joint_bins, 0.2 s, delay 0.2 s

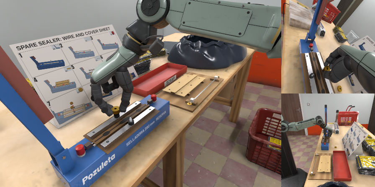R joints -80 17 85 18 -69 -29, 114 601 101, 0 0 -100, -30 95 0, 16, tips 19 38 148, 31 72 150, 8 73 149, -13 50 68. Torso joints 758. Base. Camera -239 406 352, 83 28 -48, 27 -96 -9

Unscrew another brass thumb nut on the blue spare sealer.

134 146 99 152 106 67 1 128 128 128 128 128 128 128 128 128 128 128 128 128 128 128 128
